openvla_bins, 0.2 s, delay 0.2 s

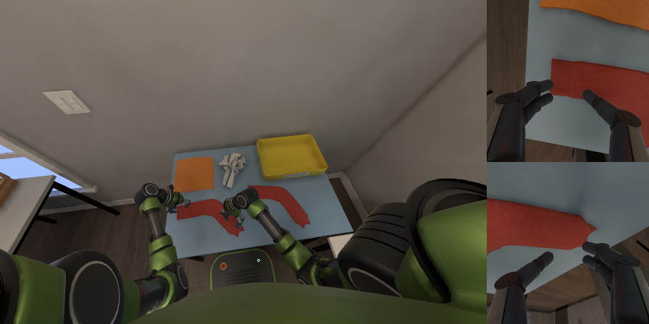R -58 303 828, -5 79 61, 90 30 -31, 43, tips 0 -31 145, 12 30 147, -12 30 147. L -337 246 868, -3 57 82, 96 -22 18, 44, tips 0 31 145, 12 -30 147, -12 -30 147. Base. Head -8 56. Camera 1705, 0 -56 -83

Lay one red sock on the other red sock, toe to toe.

129 135 140 137 127 124 88 128 128 128 128 128 128 128 128 128 129 135 140 128 129 130 89 128 128 128 128 128 128 128 128 128 128 128 128 128 128
